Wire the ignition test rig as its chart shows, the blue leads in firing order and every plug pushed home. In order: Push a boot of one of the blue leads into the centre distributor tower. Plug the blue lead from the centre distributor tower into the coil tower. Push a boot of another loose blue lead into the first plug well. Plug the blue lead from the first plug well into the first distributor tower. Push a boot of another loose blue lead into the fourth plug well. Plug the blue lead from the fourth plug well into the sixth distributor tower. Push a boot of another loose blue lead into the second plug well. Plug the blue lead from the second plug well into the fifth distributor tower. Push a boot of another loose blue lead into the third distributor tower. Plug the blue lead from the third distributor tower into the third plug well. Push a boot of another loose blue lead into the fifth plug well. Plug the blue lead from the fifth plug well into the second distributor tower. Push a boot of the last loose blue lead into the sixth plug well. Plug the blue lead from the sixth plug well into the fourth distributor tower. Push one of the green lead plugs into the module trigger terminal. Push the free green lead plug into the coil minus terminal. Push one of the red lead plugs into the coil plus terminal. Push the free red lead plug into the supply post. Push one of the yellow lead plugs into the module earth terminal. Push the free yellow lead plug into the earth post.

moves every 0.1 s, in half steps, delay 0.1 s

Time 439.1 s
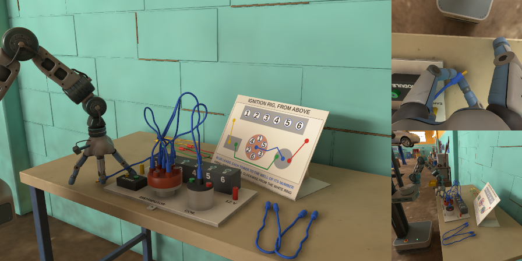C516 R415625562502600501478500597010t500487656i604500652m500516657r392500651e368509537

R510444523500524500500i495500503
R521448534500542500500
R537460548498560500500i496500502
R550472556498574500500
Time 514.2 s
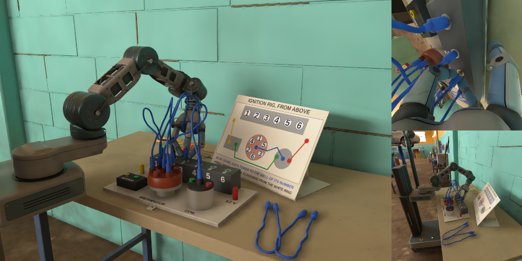C516 R488608567485576437599516497009t500487656i598500655m500515656r402500655e451528585

R500502502
R500500500
R500498498
R500498496500500500500
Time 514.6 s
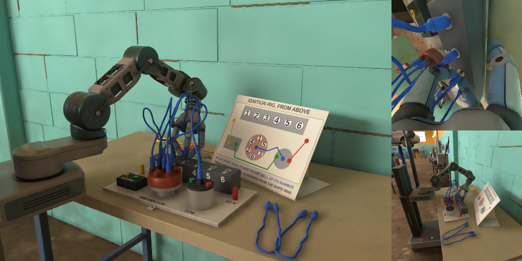C516 R488608567485576437599517497009t500487656i598500655m500515656r402500655e451528585

R503498492498500498500
R503500492
R501502494
R500504496
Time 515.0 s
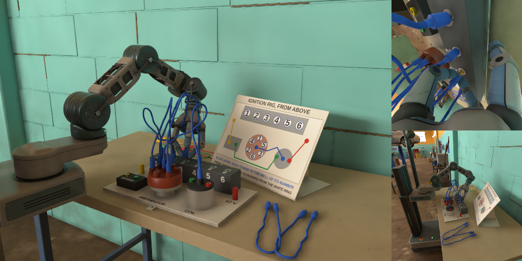C516 R488608565485576437599516497009t500487656i598500655m500515656r402500656e451527584

hold
R500502500
hold
hold
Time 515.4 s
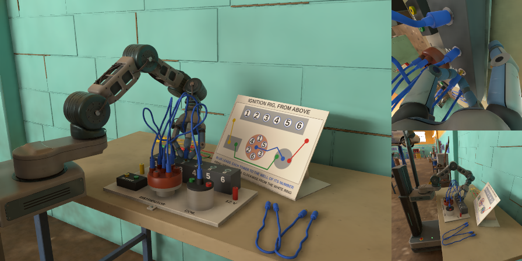C516 R489608565486576437599516497009t500487656i598500655m500515656r402500656e451526584

R502502500
R502504502
hold
R502506502
hold
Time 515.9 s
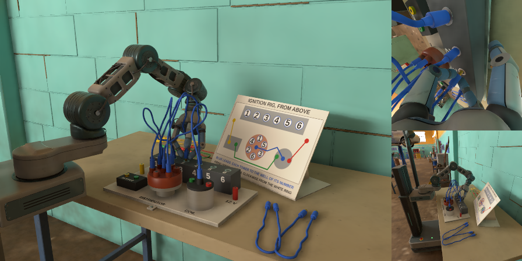C516 R489608565486576437599516497009t500487656i598500655m500515656r402500656e451527584

R502508502
R502510504
hold
hold
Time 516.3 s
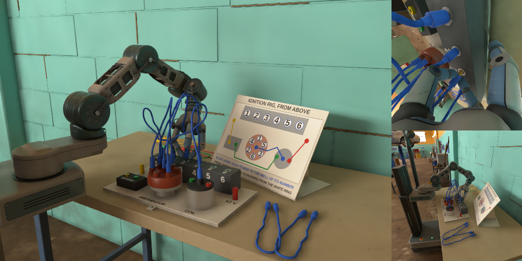C516 R489608565486576437599516496009t500487656i598500655m500515656r402500655e451527584

R502506502
R502502500500498502500
R502500498498498500500
R503500494
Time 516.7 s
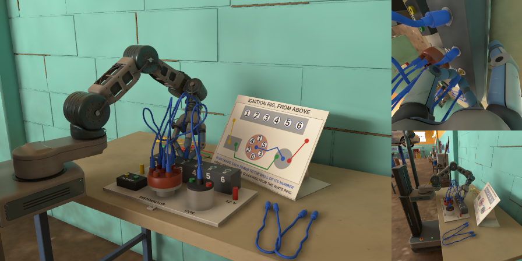C516 R489608565486576436599516497009t500487656i598500655m500515656r402500655e451527584

R500502496498500500500
R500504498
hold
R500504500
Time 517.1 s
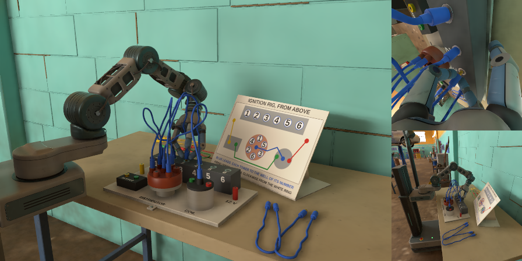C516 R489608564486575435599516497009t500487656i598500655m500515656r402500656e451528585

hold
R500504502
hold
hold
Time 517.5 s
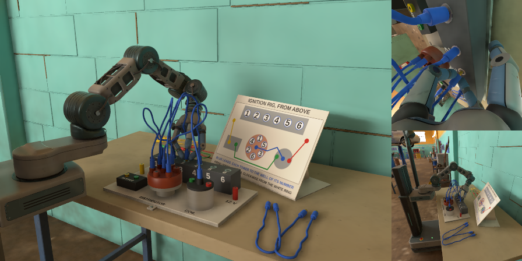C516 R489609564486575435599516497009t500487656i598500655m500515656r402500656e451528585

hold
hold
hold
R500504502
R499504506
